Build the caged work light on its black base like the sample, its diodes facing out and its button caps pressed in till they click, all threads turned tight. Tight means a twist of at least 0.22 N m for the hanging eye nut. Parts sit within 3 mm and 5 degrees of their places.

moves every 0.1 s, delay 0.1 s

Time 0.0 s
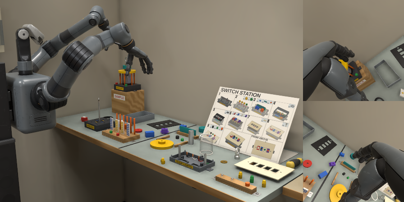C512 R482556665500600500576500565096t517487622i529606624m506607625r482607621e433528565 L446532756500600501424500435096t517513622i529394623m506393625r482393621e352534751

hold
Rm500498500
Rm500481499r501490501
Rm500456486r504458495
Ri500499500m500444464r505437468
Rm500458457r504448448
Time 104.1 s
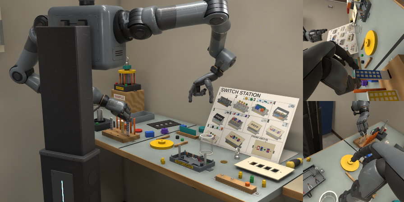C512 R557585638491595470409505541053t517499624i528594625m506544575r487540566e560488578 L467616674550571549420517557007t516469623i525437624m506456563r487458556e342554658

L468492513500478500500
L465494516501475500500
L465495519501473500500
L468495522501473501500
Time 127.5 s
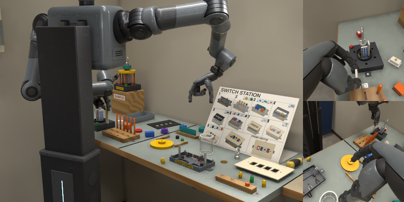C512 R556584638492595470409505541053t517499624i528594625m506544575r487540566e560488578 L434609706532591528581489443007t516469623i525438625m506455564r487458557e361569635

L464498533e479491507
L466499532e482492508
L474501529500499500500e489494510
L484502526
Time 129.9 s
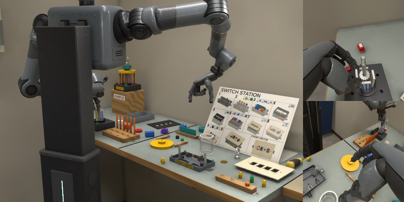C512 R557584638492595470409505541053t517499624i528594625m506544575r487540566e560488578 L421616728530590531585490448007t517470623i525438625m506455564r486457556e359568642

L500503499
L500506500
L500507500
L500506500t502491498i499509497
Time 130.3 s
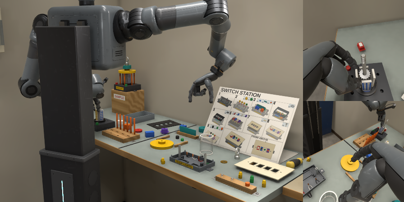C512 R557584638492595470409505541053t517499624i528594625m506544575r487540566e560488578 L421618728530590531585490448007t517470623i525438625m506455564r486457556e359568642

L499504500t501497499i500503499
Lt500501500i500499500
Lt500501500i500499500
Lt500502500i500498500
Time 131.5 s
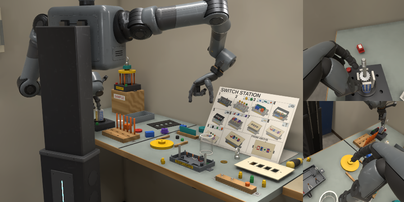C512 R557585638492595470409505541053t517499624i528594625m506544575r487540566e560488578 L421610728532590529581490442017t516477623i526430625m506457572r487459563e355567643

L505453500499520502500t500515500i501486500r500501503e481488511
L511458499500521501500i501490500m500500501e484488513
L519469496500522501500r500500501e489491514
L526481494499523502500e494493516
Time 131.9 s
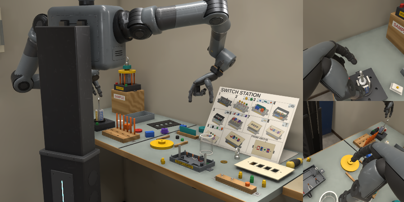C512 R556584638492595470409505541053t517499624i528594625m506544575r487540566e560488578 L425592727537591517559491420038t516491623i527417625m506456574r487460566e348562648

L532493492499523502500e499495516
L535502491500522501500e502497515
L535509491500522501500e504498515
L533513491500522501500e505498515
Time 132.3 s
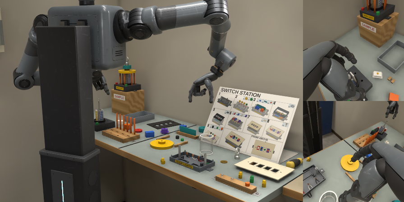C512 R557585638492595470409505541053t517499624i528594625m506544575r487540566e560488578 L440592722537593503529492405039t516492623i527416625m506457574r487460566e349560655

L533516491500522501500e506498515
L533520491501522501500e507499515
L532524491501522501500
L532526491501522501500
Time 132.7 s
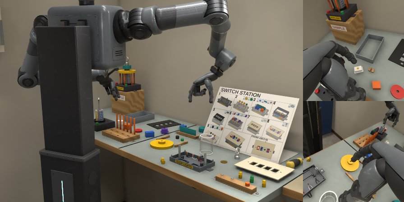C512 R556585638492595470409505541053t517499624i528594625m506544575r487540566e560488578 L454601718534594492495493400039t516492623i527416625m506457574r487460566e353560662

L532529492501522501500
L532532491500523501500
L531534491501523500500
L529535492501522500500
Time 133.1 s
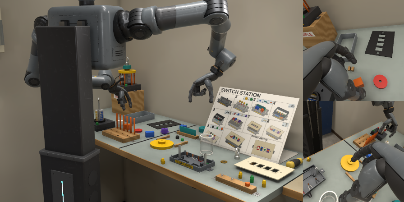C512 R557584638492595470409505541053t517499624i528594625m506544575r487540566e560488578 L468615714527595483462494408039t516492623i527416625m506457574r487460566e360560669

L526533492501519500500
L523529493501516500500
L517521495501512500500
L510513497501508500500
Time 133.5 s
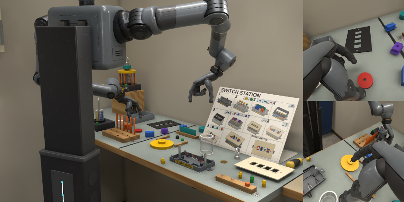C512 R557584638492595470409505541053t517499624i528594625m506544575r487540566e560488578 L478627711521595478440495420039t516492623i527416625m506457574r487460566e368561675

L504506499
L501502499
hold
hold
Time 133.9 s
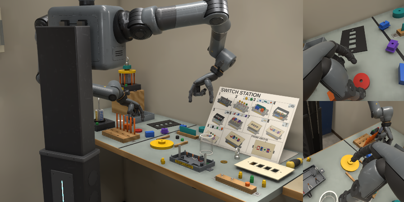C512 R556584638492595470409505541053t517499624i528594625m506544575r487540566e560488578 L479629711521595478438495422039t516492623i527416625m506457574r487460566e370561675

L501510501e503500502
L501521501499500500500e508502500
L501525502
L500524502
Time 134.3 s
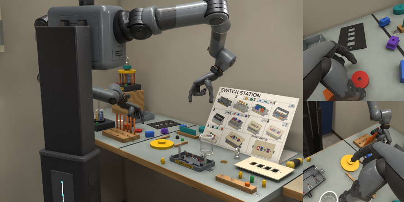C512 R557584638492595470409505541053t517499624i528594625m506544575r487540566e560488578 L479636711521595477438495422039t516492623i527416625m506457575r487460566e373561675

L500519500
L499514500
L500507500
hold
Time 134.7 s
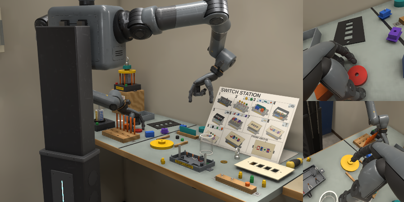C512 R556584637492595470409505541053t517499624i528594625m506544575r487540566e560488578 L479642712521595477437495422039t516492623i527417625m506457575r487460566e375563673

hold
L499502500t501496500i500503500
Lt500494500i499505500
hold
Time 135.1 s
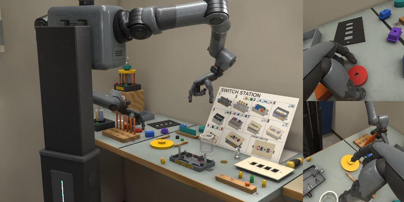C512 R557584638492595470409505541053t517499624i528594625m506544575r487540566e560488578 L480642712521595477437496422036t517489623i527417625m506457575r487460566e375563673

Lt500496500i499505500
Li499505500
Lt500498500
Lt500497500i499505500
Lt500497500
Lt500496500i499505500
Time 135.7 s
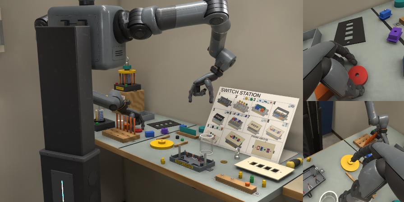C512 R557584638492595470409505541053t517499624i528594625m506544575r487540566e560488578 L480642712521595478437496422029t517484623i526421625m506457575r487460566e375563673

hold
Lt500497500i499505500
Lt500497500
Li499505500
Lt501499500i500503500
Lt501494499i500508498m500500498r500500498
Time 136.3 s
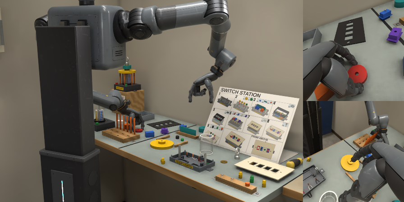C512 R557584638492595470409505541053t517499624i528594625m506544575r487540566e560488578 L480642712522595478438496422024t517480623i526423625m506457575r487460566e375563673

Lt501489498i499513497m500500497r500500497
L499501499t501488498m500500497
L499492500t501488498i499513498m500500497r500500497
L499480501t501488498m500500497r500500497
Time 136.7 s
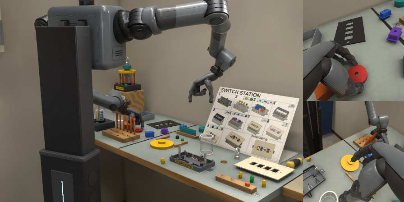C512 R557584638492595470409505541053t517499624i528594625m506544575r487540566e560488578 L479642711521595477438495422022t516480623i526425624m506456572r487460564e375563674

L497467502500501500500i499512498m500500497
L493460504t502487498m500500497r500500497
L483460510500503500500t502489498i499510498m500500497e475479518
L474461515500505500500t502487498i499512498m500500497r500499497e469471522
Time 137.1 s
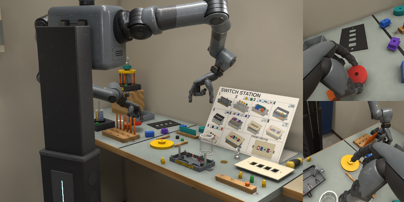C512 R557584638491595470409505541053t517499624i528594625m506544575r487540566e560488578 L477627713521595477437495423022t516480623i526426625m506456568r487459560e366557679

L468464518500505500500m500500497e467467520
L465465519500505500500r500499498e467463518
L463467520500506500500t503488498m500499498r500499498
L463468521500507500500
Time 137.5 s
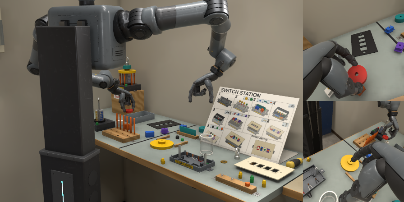C512 R556584638491595470409505541053t517499624i528594625m506544575r487540566e560488578 L462611721519595476431495428022t515479623i526425625m506456564r487458557e351541686

L462471521499506500500
L461473522499506500500
L459476523500506500500
L459479523500506500500
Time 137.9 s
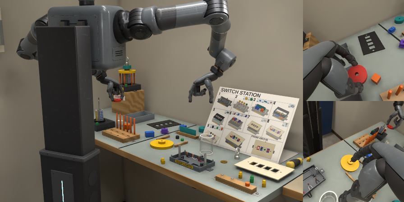C512 R557584638491595470409505541053t517499624i528594625m506544575r487540566e560488578 L445599730517595474425495434023t516479623i526426625m506455564r486458556e340521689

L464483520499506500500
L470487516499505500500
L479492512t502492499i500508499r500499500
L487496508500502501500t502495499i500505499
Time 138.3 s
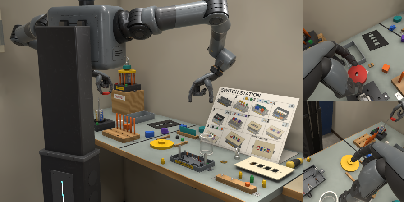C512 R556584638492595470409505541053t517499624i528594625m506544575r487540566e560488578 L430592738515595473420496440023t516479623i526425625m506455563r486458556e336510688

L494499503m500500501r500500501
L498500500t501495499m500500502r500501502
Lt501494499
Lt500492499i499507499
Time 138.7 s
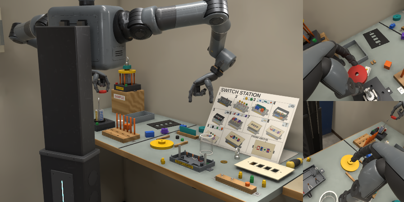C512 R557584638492595470409505541053t517499624i528594625m506544575r487540566e560488578 L427591739514595473419495441024t517480623i526425625m506455565r487458557e336509688

L499501499t501490499i499509499m500500499r500500499
L494505494t501489498i499510498r500499499
L489509489499500500500t502488498i499512498
L488512488t501492499i499508499m500500499
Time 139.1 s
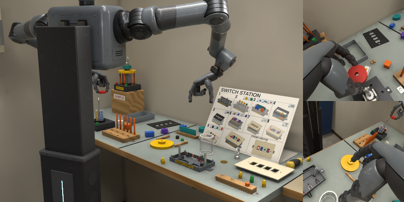C512 R557585638492595470409505541053t517499624i528594625m506544575r487540566e560488578 L426593738514595472419495441023t516480623i526425625m506455564r486457557e335509687

L491511490t502495499i500505499
L495510494m500500501r500501501
L499507498
L500506500t501494499
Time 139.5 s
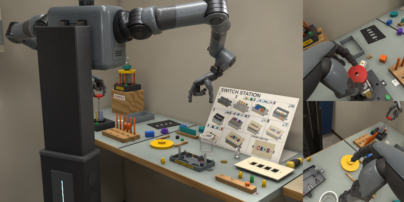C512 R556584638492595470409505541053t517499624i528594625m506544575r487540566e560488578 L422598734514595472419495441024t517480623i526425625m506455564r487458557e334509686

L500505501t500492499i499507499
L500503500t500491499i499508499m500500499r500499499
Lt501489499i499510499
Lt502488498i499511498
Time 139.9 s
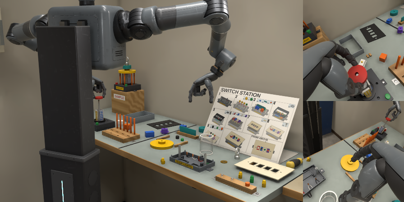C512 R557584638492595470409505541053t517499624i528594625m506544575r487540566e560488578 L422599734514595472419494441023t516480623i526425625m506455565r486457557e334510686

Lt502490498i499510498
L500501500t502495499i500505499
L500507500
L500515500m500500501r500501501
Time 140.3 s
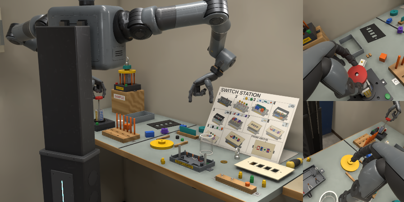C512 R557584638492595470409505541053t517499624i528594625m506544575r487540566e560488578 L422600734514595472419494441023t516480623i526425625m506455564r486457557e334511686

L500523500t501494499
L500528500t501492499i500507499
L499527500t501490499i500508499
L500521501t500491499i499508499m500500499r500499499
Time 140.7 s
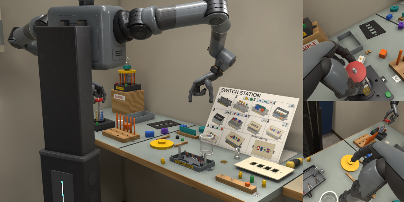C512 R556584637492595470409505541053t517499624i528594625m506544575r487540566e560488578 L422610734514595472419494441016t518475623i526430624m506455565r487458558e336518686

L500516498t500492499i499508499e504506502
L501510498t500492498i499509498
Lt500493498i499507498
Lt500494499i499506499
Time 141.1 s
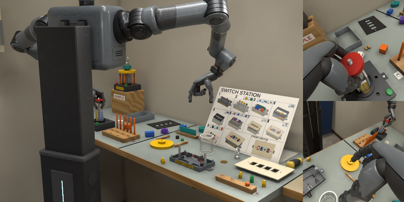C512 R557585638492595470409505541053t517499624i528594625m506544575r487540566e560488578 L423616734514595472419494441002t518466621i525440622m506455564r486457557e338520687

L500500500
Lt500499501i500500501m500500499
Lt500499500i500501500
L499499501m500499500
